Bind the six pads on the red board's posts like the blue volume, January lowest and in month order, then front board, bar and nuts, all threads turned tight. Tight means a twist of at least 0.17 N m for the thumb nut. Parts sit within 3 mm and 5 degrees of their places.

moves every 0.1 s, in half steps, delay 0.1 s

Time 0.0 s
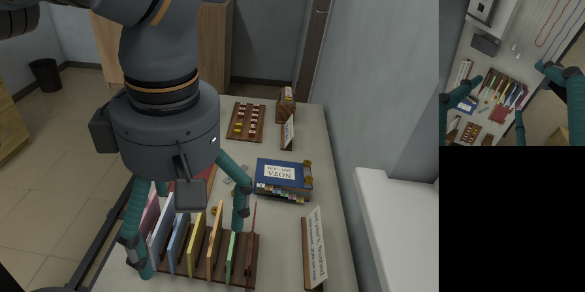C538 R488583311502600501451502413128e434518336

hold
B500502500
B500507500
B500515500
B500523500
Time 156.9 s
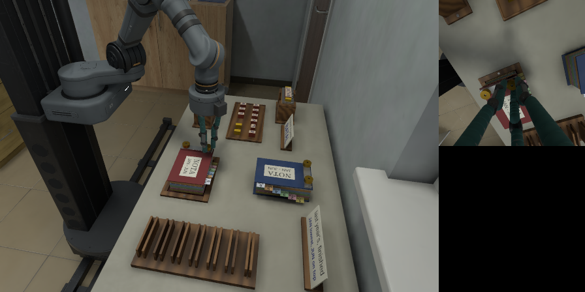C538 R491644434500600500600500496023e453536464

R501500501500610500500
R500500500500610500500
R500500500500608500500e498512510
R500500500500608500500
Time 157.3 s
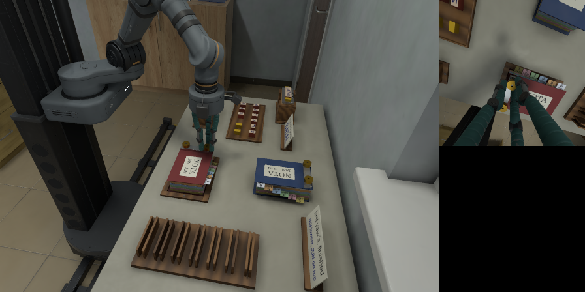C538 R491644434500600500572500430023e453537465

R500500500499610499500
R501500499500610500500
R501500499500610500500
R501500499499610501500
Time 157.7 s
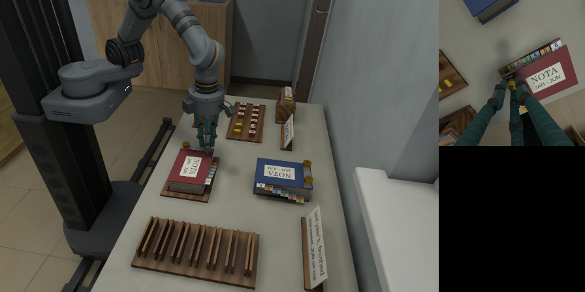C538 R491644434500600500497500400023e453539467

R501500499499602501500
R500500500500564500500
R500500500500522500500
hold
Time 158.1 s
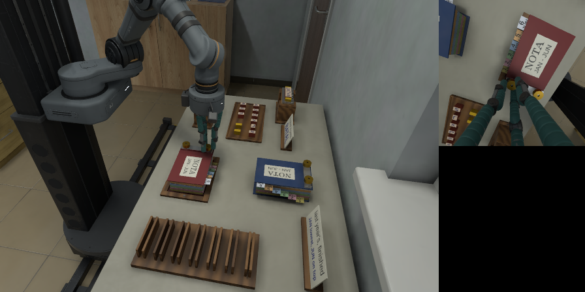C538 R491644434500600500441500419023e453540467

hold
R500500500500488500510
R500500500500472500507
R500500500500440500500
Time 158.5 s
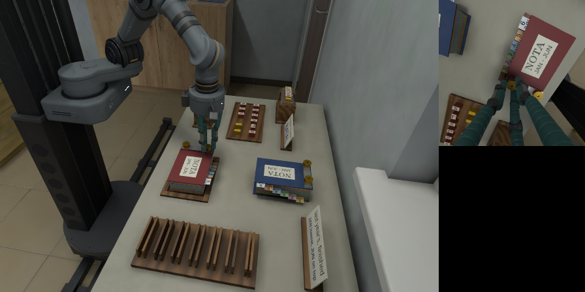C538 R491644434500600500449500414028e453540467

R500500500500410500500
R499500499500398500500
R500500500500396500500
R500500500500396500500
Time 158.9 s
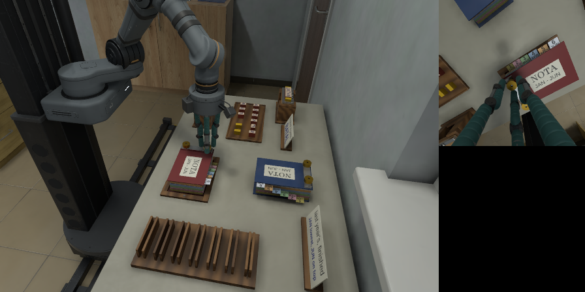C538 R491644434500600500510500401030e453539467

R500500500500396500500
R500500500500396500500
R500500500500396500500
R500500500501396501500
